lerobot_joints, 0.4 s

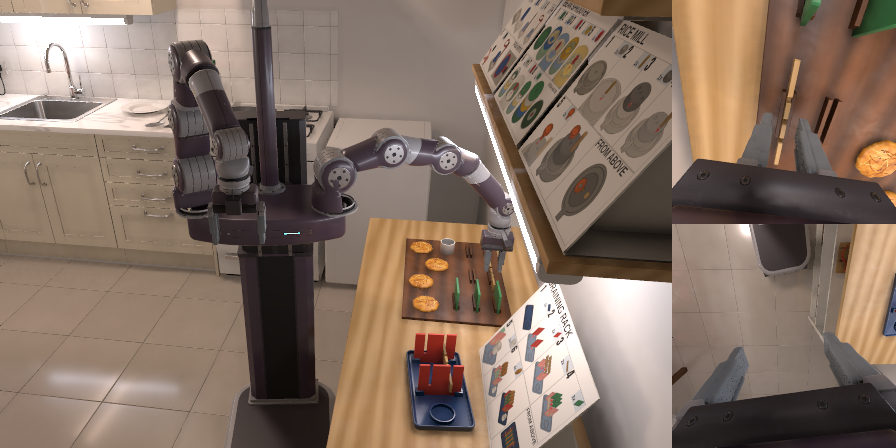R joints -27 7 5 114 0 54 27, 347 -38 389, 0 0 -100, 0 100 0, 94. L joints 100 71 19 47 0 43 69, -33 703 57, 0 0 -100, -18 -98 0, 30. Torso joints 832. Base. Camera 1459 144 998, -89 3 -46, 4 100 0
{"right_j1.pos": -27.4, "right_j2.pos": 6.7, "right_j3.pos": 4.5, "right_j4.pos": 114.4, "right_j5.pos": 0.0, "right_j6.pos": 54.5, "right_j7.pos": 27.4, "right_grip.pos": 100, "left_j1.pos": 100.3, "left_j2.pos": 70.8, "left_j3.pos": 18.6, "left_j4.pos": 47.1, "left_j5.pos": 0.0, "left_j6.pos": 43.5, "left_j7.pos": 69.2, "left_grip.pos": 32, "t1.pos": 831.8, "forward.pos": 0.0, "left.pos": 0.0, "turn_left.pos": 0.0}

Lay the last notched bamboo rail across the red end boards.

{"right_j1.pos": -27.4, "right_j2.pos": 6.7, "right_j3.pos": 4.5, "right_j4.pos": 114.4, "right_j5.pos": 0.1, "right_j6.pos": 54.4, "right_j7.pos": 27.3, "right_grip.pos": 100, "left_j1.pos": 100.3, "left_j2.pos": 74.1, "left_j3.pos": 18.0, "left_j4.pos": 44.9, "left_j5.pos": 0.0, "left_j6.pos": 42.8, "left_j7.pos": 69.3, "left_grip.pos": 32, "t1.pos": 831.8, "forward.pos": 0.1, "left.pos": 0.1, "turn_left.pos": 0.0}
